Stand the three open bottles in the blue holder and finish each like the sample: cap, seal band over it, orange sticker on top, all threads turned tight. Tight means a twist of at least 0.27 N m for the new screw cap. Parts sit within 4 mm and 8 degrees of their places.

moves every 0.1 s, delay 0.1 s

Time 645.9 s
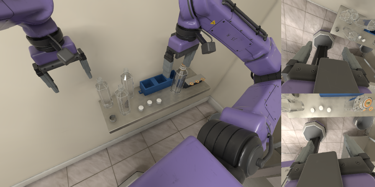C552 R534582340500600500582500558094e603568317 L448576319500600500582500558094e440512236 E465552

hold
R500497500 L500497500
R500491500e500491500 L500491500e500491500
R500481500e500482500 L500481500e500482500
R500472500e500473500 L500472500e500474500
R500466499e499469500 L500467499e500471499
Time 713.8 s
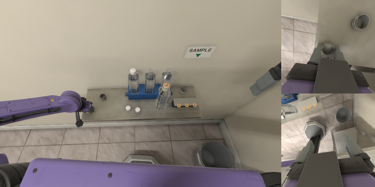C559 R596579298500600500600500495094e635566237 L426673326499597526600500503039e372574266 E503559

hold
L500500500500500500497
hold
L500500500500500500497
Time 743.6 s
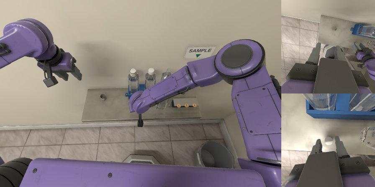C559 R497669327492594533597500525042e561558305 L432604331500598521600500504045e372563264 E503559

R501519500
R500511500
hold
hold
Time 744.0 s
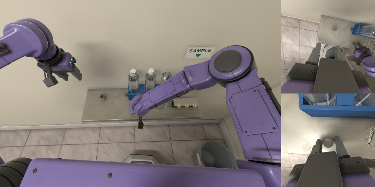C559 R497675327491594533597500525042e560563306 L432604331500598521600500504045e372563263 E503559

hold
R501500500500500500460
R501500500500500500460
R500500500500500500460
R500500500
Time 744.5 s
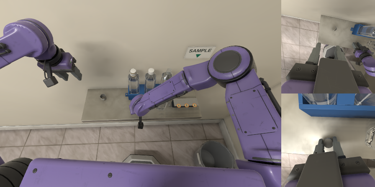C559 R497675327491594533597500525029e560563306 L432604331500598521600500504045e372563263 E503559

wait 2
R500486500500499500500e507492499
R500470500501497501500
R501452502502490502500
R503442503503484504500
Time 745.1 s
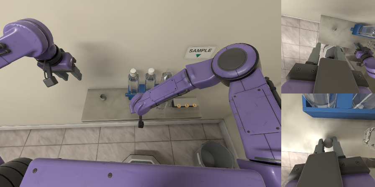C559 R497668327489594534596501528029e563558305 L432604331500598521600500504045e372563263 E503559

R507437506504479505500e543460486
R510435509505476506500e551462481
R515436512505475506500e555467477
R519437514505475506500e557472473
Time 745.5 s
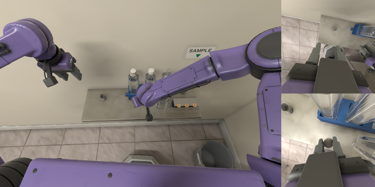C559 R499651329478591534588504547029e573548302 L432604331500598521600500504045e372563264 E503559

R523440517505475506500e559480471
R527443519506475506500e561490469
R531446522506475506500e562503469
R534449523506475506500e562515469
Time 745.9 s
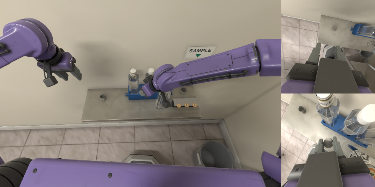C559 R506632335464588531573505569029e591541293 L432604331500598521600500504045e372563264 E503559

R537452526505475506500e558526471
R541457527505475506500
R544461529505475506500
R546466530506475506500
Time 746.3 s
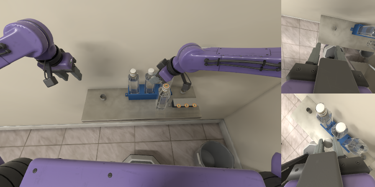C559 R517618342451584525552505585029e609547284 L432604331500598521600500504045e372563264 E503559

R549474531506474506500
R549483531506475506500
R542497526505477506500
R532509520504481505500
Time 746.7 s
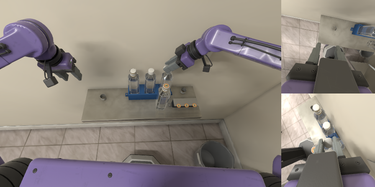C559 R532610352441579515528503596029e617556279 L432604331500598521600500504045e372563264 E503559

R519512511503487503500
hold
hold
R500501500
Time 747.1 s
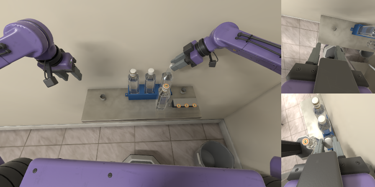C559 R539613356436576509514500599029e618561280 L432604331500598521600500504045e372563263 E503559

hold
hold
R499506501
R498511501
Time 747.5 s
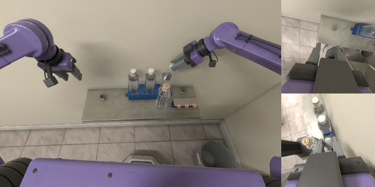C559 R539613356436577509514500599029e618561280 L432604331500598521600500504045e372563263 E503559

R497513501
R497511501
R496507501
R495504501500501500500e499505502
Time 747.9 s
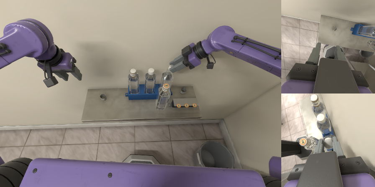C559 R538616356436577508513500599029e617562281 L432604331500598521600500504045e372563263 E503559

R494502501
R494501501
R495501501500500495500
R496502500499500489500
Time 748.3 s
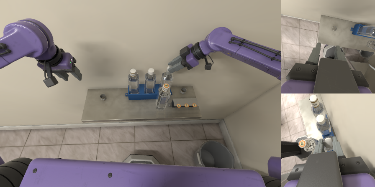C559 R536617357437577509514500599029e616563282 L432604331500598521600500504045e372563264 E503559

R497503500498500482500
R498504500497500478500
R500505500497500477500
R501505500497500479500
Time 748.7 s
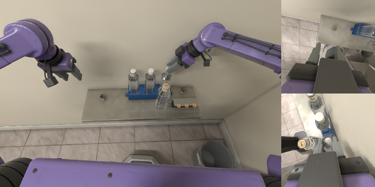C559 R535618357451587507514500599029e613559285 L432604331499598521600500504045e372563264 E503559

R502503500498500485500
hold
hold
R501500500
